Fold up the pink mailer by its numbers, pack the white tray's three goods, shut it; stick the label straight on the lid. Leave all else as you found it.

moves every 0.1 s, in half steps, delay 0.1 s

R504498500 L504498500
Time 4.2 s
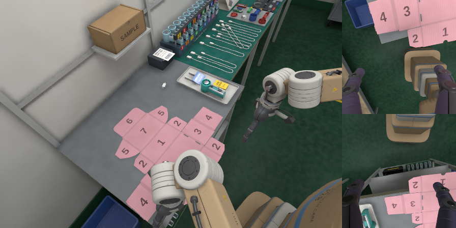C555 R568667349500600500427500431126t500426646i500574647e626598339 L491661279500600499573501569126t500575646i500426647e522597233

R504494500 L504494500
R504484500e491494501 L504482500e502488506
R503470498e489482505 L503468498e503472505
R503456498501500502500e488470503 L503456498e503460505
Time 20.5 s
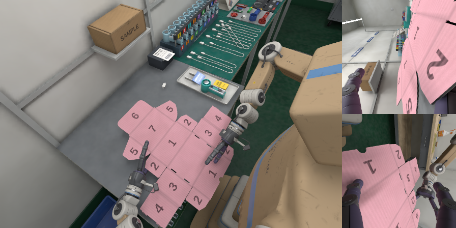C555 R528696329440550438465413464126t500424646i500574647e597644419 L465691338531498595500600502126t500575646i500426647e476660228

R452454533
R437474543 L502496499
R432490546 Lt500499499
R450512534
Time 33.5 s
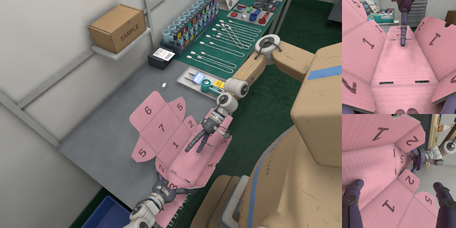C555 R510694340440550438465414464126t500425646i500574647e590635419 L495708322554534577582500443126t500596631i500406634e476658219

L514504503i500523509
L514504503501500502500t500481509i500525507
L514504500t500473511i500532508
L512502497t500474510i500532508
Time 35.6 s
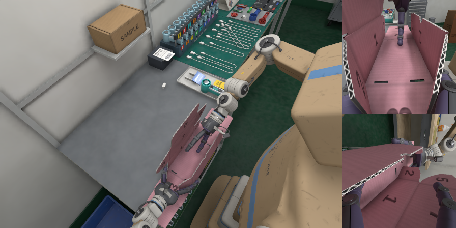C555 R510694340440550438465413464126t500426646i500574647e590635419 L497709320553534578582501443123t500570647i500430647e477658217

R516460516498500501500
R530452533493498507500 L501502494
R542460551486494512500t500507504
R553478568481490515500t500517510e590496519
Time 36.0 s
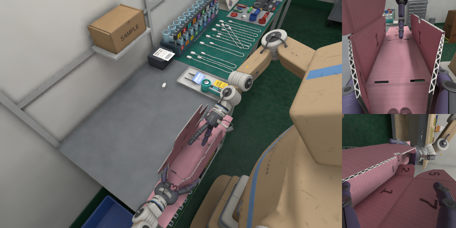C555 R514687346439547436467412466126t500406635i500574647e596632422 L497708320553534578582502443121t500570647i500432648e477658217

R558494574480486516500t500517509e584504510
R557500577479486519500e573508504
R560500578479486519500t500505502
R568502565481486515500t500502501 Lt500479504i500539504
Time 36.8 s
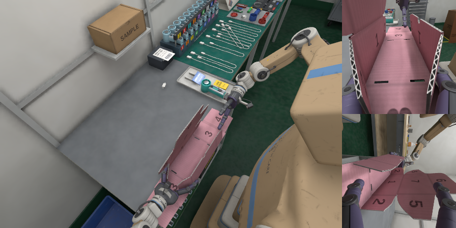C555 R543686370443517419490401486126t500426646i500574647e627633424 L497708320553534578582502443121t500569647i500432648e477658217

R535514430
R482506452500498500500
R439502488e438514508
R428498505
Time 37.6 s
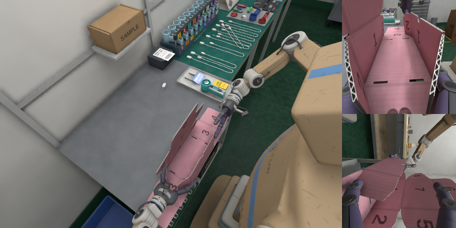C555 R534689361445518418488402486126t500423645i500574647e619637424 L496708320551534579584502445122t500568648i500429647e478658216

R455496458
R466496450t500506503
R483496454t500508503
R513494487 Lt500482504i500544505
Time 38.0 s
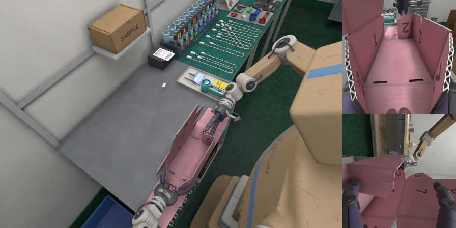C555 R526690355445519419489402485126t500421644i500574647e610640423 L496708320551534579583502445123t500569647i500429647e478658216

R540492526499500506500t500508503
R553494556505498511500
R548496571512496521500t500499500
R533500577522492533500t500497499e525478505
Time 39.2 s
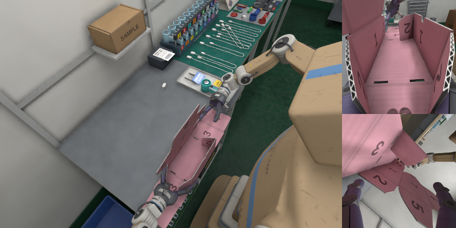C555 R527694374445517418546425453126t500425646i500574647e610639423 L496709320552534578583502444123t500570647i500430647e477658216

R534496443 Lt500481505i500544505
R521498442
R510500440t500506502 Li500540504
R498498436t500508503
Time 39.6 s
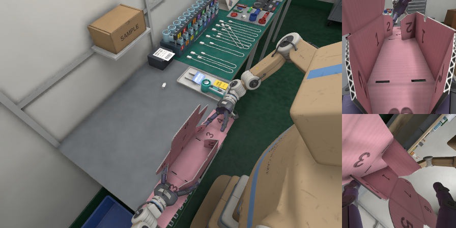C555 R532693363443518420546426451126t500420644i500574647e614638423 L497709320553534577582502443124t500574645i500433649e477657216

R484498438t500509504
R471496447t500509504e454516493
R466496458t500509504
R476496475t500509503
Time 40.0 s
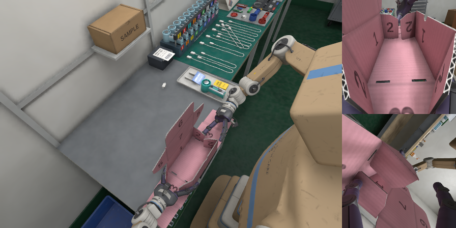C555 R528694353444518419545425451126t500423645i500574647e610640423 L496709319553534578582501443125t500574645i500432648e477658216

R491496487
Rt500508503
Rt500508503
R500494500496498501500t500509501i500495500
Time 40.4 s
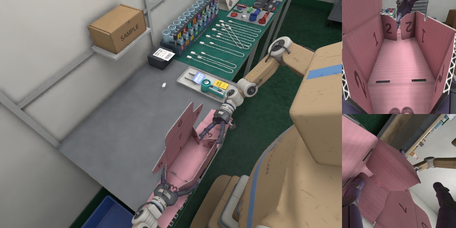C555 R526694351444519420545425451126t500425646i500574647e607641422 L496709320552534578583501444125t500574645i500432648e477658216

R508488526493500497500t500507501
R517484556488504489500t500504500i500496500
R517482568476512475500t500502499i500496499
R513480561464520464500i500496500
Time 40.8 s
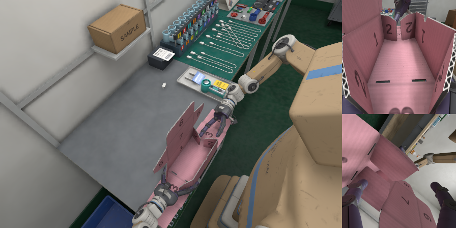C555 R528692359442517420538419455119t500432647i500568647e611639423 L497709320553534578583501444125t500574645i500432648e477658216

R512478553459524458500t500502500i500497500
R514478549458524456500t500502501i500495501
R528480541460528462500t500509502i500484502
R552486530463534470500t500502501i500495501e572488492
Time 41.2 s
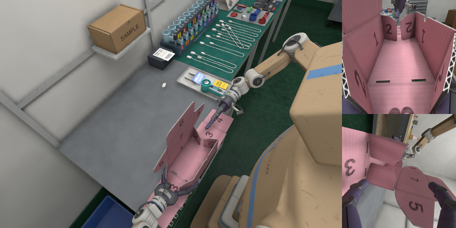C555 R531688371434513426505403478111t500435647i500563647e621638423 L497709320553534578582501443125t500574645i500432648e477658216

R581498508474538486500t500509501i500488501
R599508486485538503500t500496498i500509498
R606518474491542508500
R598526470494544509500
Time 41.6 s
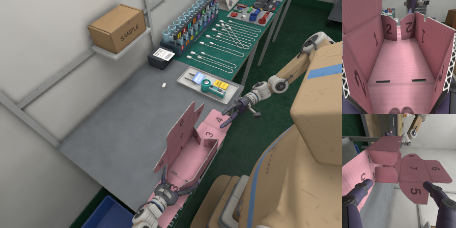C555 R548688372416508446494400496101t500439647i500557648e639636420 L497709320553534578582502443125t500574645i500432648e477658216

R566546465497544507500
R535562462499546506500i500501500
R493552476499544503500
R459528494500536500500
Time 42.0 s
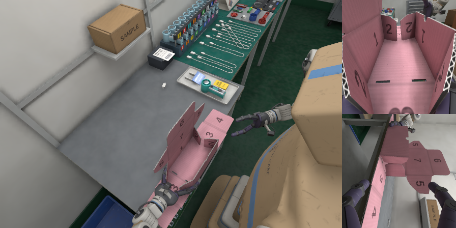C555 R559699366403503475497400499112t500436646i500564646e643649414 L497709320553534578582501443125t500574645i500432648e477658217

R445510508500522500500
R446496517500512500500
R469480514500506500500
R489468505
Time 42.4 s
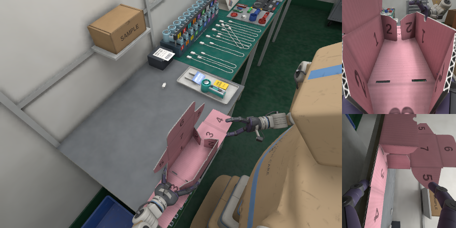C555 R548700369401503490497400500112t500435646i500564647e637661409 L497709320553534578582501443125t500574645i500433648e477658217

R493460505502494499500
R485454506500488500500
R474450508500482500500
R466452506500478500500
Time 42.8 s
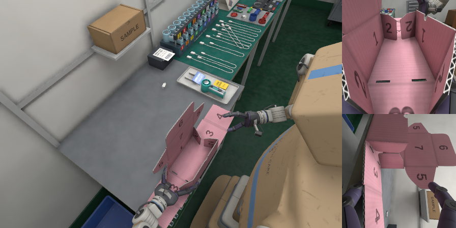C555 R545692370401504485496400500113t500434645i500564647e638654413 L497709320553534578582501443125t500574645i500432648e477658217

R457454505501474502500t500502501
R454458500499472503500t500503501
R453464498499470503500
R458470499499472503500t500504501
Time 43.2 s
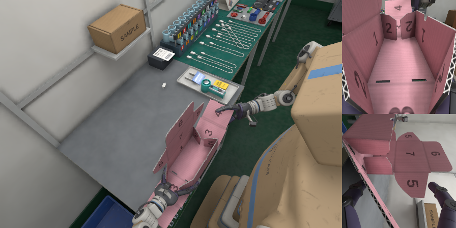C555 R536683371406503467497400499113t500434646i500564647e637645418 L497709320553534578583501444125t500574645i500432648e477658217

R477482499499482503500
R492492498t500504501
Rt500503501
hold
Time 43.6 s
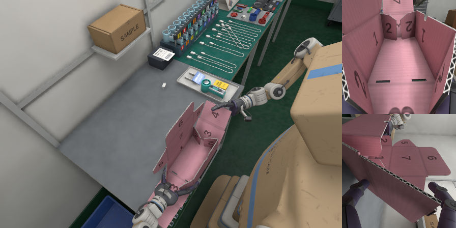C555 R532681370410502457499400499111t500436646i500564647e633642420 L497709320553534578583501444125t500574645i500432648e477658216

Lt500483505i500530505
R499494496498498501500 Lt500495502i500510503
R495492493499494503500 Lt500501500i500499500
R493490490498490504500 Lt500502500i500498500
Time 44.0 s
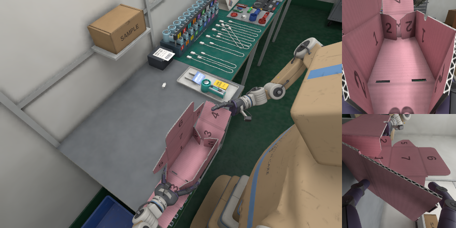C555 R532680370410501456499400500111t500436646i500564647e633642420 L497709320553534578582501443126t500575645i500431648e477658216

R491488487496488505500
R488488482496488508500 Li500502501
R487490477493488512500t500499500
R486496476492486513500t500499500 Li500505502
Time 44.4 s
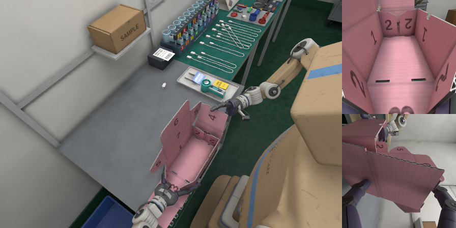C555 R530678367415496448504400502110t500437647i500564647e630643420 L497709320553534578582501443126t500579644i500426647e477658217

R486500476493486512500 Lt500496502
R492500484496492508500 Li500506502
Rt500499499 Lt500496502i500507503
Lt500495502
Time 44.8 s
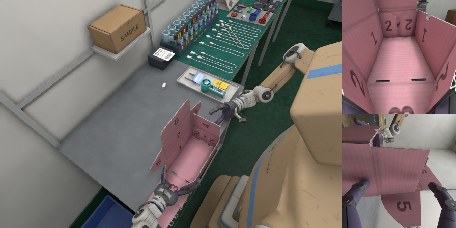C555 R527678364419488442510401507111t500436647i500564647e624648419 L497709320553534577582501443126t500579644i500427647e477658217

Li500508503
R501500497t500507500i500494500 Lt500495502
R501518497t500513500i500488500 Li500509503
R499534498500498500500i500488500 Lt500495502i500509503
R498536497501498497500t500507500i500488500 Li500510503
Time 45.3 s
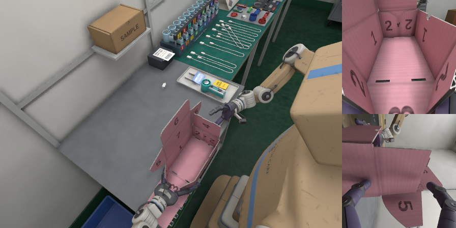C555 R527680364419488442510401507100t500442646i500558647e624649419 L497709320553534577582501443126t500578644i500427647e477658217

R497532495504498492500t500503501i500489499e480506499
R492520491512494485500t500502501i500495500 Li500510503
R485510488519490478500t500504500i500496499 Lt500494502i500510503
R483504485523488470500t500497500i500494499
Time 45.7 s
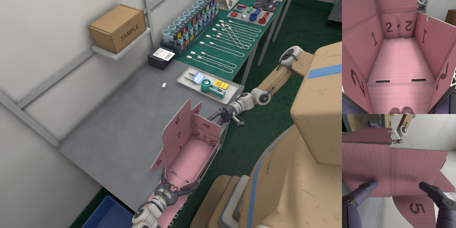C555 R526687363420495440504400503076t500453646i500545646e621649419 L497709320553534578582501443126t500578644i500428647e477658217

R482502484528486466500t500503500i500483497 Lt500494503
R482502481531482464500t500513499i500471494 Li500510504
R485502481534480465500t500521497i500469492
R487504480534482465500t500514498i500485497 Lt500493503i500511504
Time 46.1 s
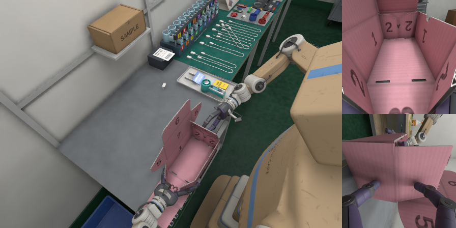C555 R523689361429525434482403483057t500458646i500531643e617638423 L497709319553534578582501443126t500578644i500428647e477658216

R487506480535484466500t500504500i500501502 Li500512504
R488508479535486469500t500496501i500509500e418442497
R490510478537486470500t500492502i500510495 Lt500492504i500513504
R490514478537488470500t500492501
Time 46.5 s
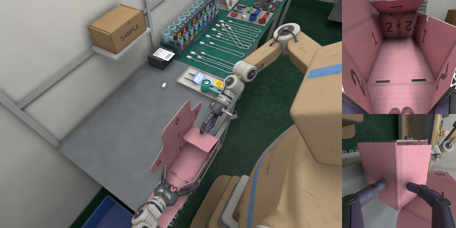C555 R521691358447556437464417457041t500466645i500523642e604626425 L496709319553534577582501443126t500578644i500428647e477658216

R490516482540490470500t500494500i500505496 Li500513504
R493516486540490470500t500497500i500505500 Lt500491504i500513504
R495512486538492474500t500498500i500504501 Li500513504
R497506492523496484500i500503501 Lt500491503i500513504
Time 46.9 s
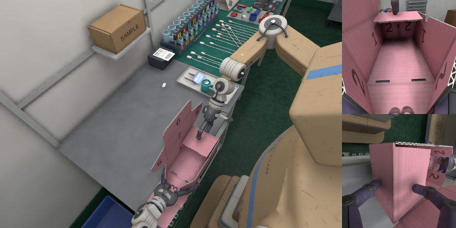C555 R519695355467581453453442434059t500456646i500531636e584615418 L497709319553534577582501443126t500578645i500429648e477658217

R501502497510498493500t500498500 Lt500491503
R504500502i500501500 Li500513504
hold
hold
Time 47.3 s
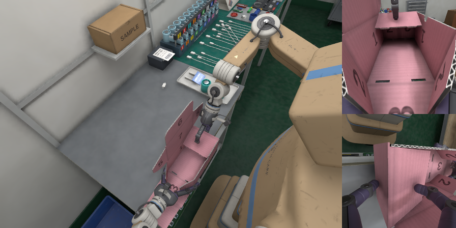C555 R519696354474588461450453427064t500454646i500534636e576611414 L497709320553534577582501443126t500576645i500429648e477658217

R502500499508500497500t500505500i500494499
R503504498514500493500
R503504498512502492500i500495499 Li500513504
hold
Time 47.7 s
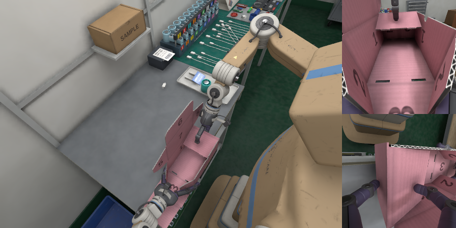C555 R519697354476591465449458425060t500456646i500533636e573609411 L497709320553534578582501443126t500576645i500430648e477658217

R503498501502500499500t500504500i500496497 Lt500494503
R503498501
hold
R502502499504498499500i500498499
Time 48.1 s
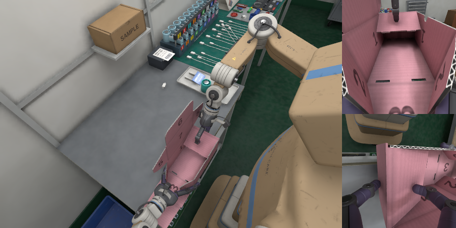C555 R519697354478592468448461424056t500458646i500531634e572608410 L497709320553534577582501443126t500577645i500430648e477658217

R501510497517494496500 L500500500
R501516497525492495500 L498502501
R502518496527492496500 Lt500492503
R503518498523492499500
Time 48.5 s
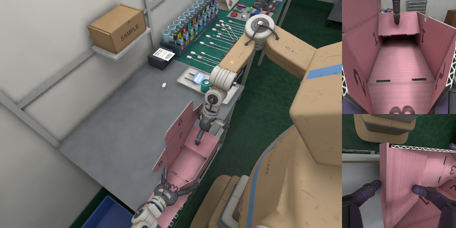C555 R519699354481595476450470419054t500459646i500530633e566607405 L496709320553534577582501443126t500578645i500431648e477658217

R503516501522490500500
R504516502520490501500
R503516505520490501500 Lt500491503i500511503
R503516505519492499500 Li500510503
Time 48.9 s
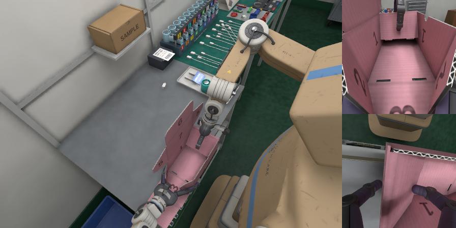C555 R519703354482598490456483412052t500461646i500530633e560606398 L496709320553534577582501443126t500578645i500431648e477658217

R503516505519492499500
R505514504516492499500i500498500
Li500509503
hold
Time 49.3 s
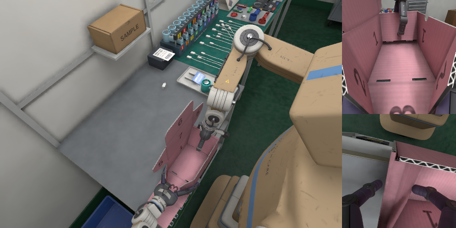C555 R520707355483599502461495408052t500461646i500530633e555606391 L496709320553534578582501443126t500577644i500431648e477658217

hold
L503498501i500509503
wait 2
Li500509503
hold
R503500501503498501500 L501498502
R503506505510496500500 L501500502
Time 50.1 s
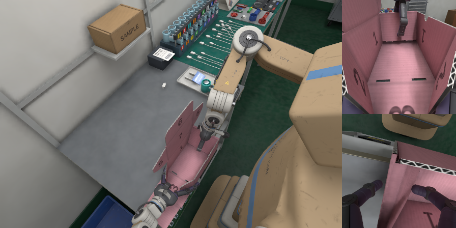C555 R520707355483599503462496408052t500461646i500529633e555606391 L496709320553534578582501443126t500577645i500430648e477658217

R505510507514494500500
R504512507518494498500 L500500500
R505510504515496497500
R505506504509498496500 Li500509502
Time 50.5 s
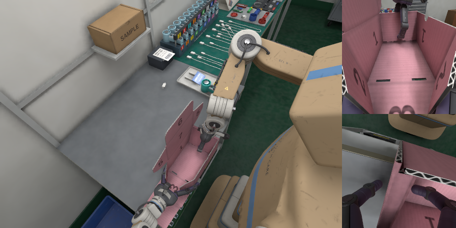C555 R520709357484598511465505406052t500461646i500529633e552607386 L496709320553534578582501443126t500577645i500430648e477658217

R505502507505500497500 L501500502
R505500507
R505498507 Lt500492504
R505496507 Li500507503
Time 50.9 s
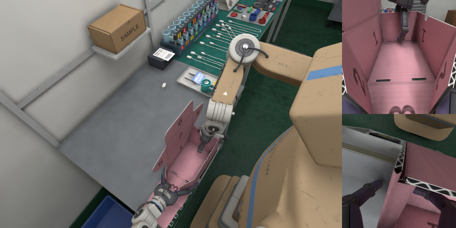C555 R520710358486598516466510407052t500461646i500529633e550607383 L496710320553534577582501443126t500577645i500431648e477658217

R505496507t500502500i500497499 Lt500491504
R505496507i500496499
R504496507t500503499i500495498
R504496507t500503499i500495498
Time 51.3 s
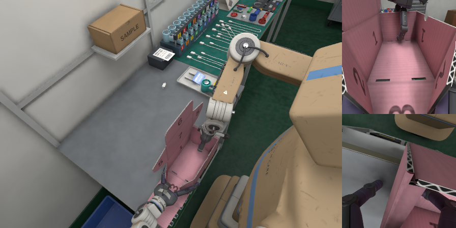C555 R521710359486598516466510407050t500462646i500529633e551607384 L496710320553534577582501443126t500577645i500429648e477658217

R506496505t500503500i500494498
Rt500503500i500493497 Lt500492503
R505496504t500503500i500492497
Rt500503500i500491497 Lt500493503
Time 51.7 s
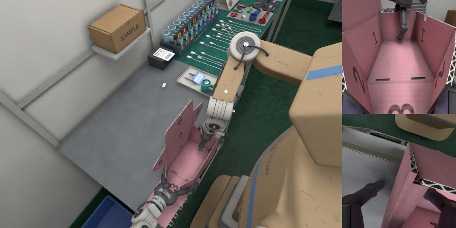C555 R521710359486598516466510407046t500466645i500529633e551607385 L496710320554534577582501443126t500576646i500429648e477658217

Rt500504499i500490495 Li500510503
Rt500504499i500489495
Rt500502499i500492495 Lt500494502
Rt500504499i500490495
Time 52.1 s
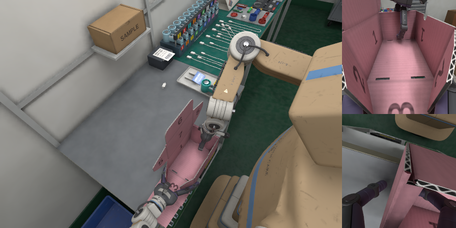C555 R521709359486598515466510407039t500470644i500526631e551607385 L496710320554534577582501443126t500576646i500429648e477658218

Rt500504499i500490495 Lt500495502
Rt500508488i500485493 Li500510502
Rt500507487i500486494 Lt500496501
Rt500505488 Li500508502
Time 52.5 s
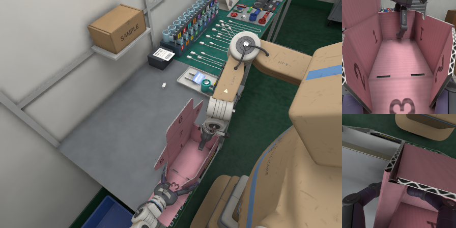C555 R521709360486598516466510407028t500475641i500519628e551607385 L496710320553534577582501443126t500576646i500431649e477658217

Rt500505493i500488496 Lt500496502i500507502
Rt500505495i500488496 Lt500496502i500506502
Rt500513493i500480494
Li500505501
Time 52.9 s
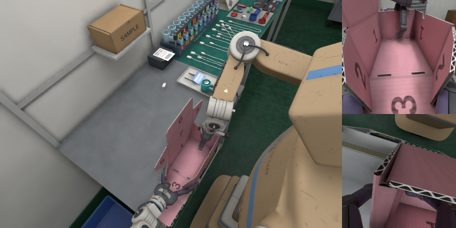C555 R521709360486598515466510407027t500474633i500517627e551607385 L496710320553534577582501443126t500577645i500432649e477658217

Ri500482493 Li500504501
Rt500512494i500486494 Lt500496501
R502498499t500506497i500493497 Lt500497501i500503501
Rt500502498i500496498
